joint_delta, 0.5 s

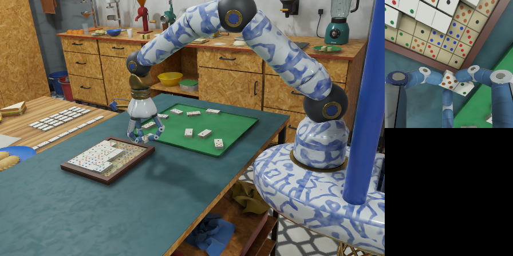R joints -31 39 -19 86 15 55 101, 568 174 61, 4 2 -100, -5 -100 -2, 26, tips 0 -20 131, 20 9 133, -20 9 132. Torso joints 512. Base. Camera -110 892 546, 51 -75 -42, -84 -54 -5

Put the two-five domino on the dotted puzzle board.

R414603521316494561591485i494499498m505500498 B500500500
